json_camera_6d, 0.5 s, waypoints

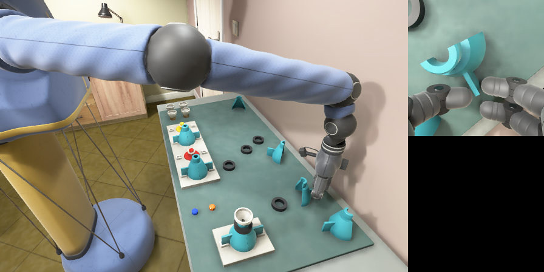R 382 183 781, 7 81 58, 55 -51 66, 9, tips 0 -16 158, 15 15 160, -15 16 160. Base. Camera 668, -6 -82 -58
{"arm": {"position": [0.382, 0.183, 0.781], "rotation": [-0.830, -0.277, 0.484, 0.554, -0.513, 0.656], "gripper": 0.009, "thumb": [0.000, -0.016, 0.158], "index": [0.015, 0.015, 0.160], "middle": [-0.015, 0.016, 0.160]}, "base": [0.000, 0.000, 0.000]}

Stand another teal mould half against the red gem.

{"arm": {"position": [0.383, 0.191, 0.786], "rotation": [-0.830, -0.275, 0.485, 0.553, -0.514, 0.655], "gripper": 0.000, "thumb": [0.000, -0.011, 0.159], "index": [0.015, 0.008, 0.160], "middle": [-0.015, 0.008, 0.160]}, "base": [0.000, 0.000, 0.000]}
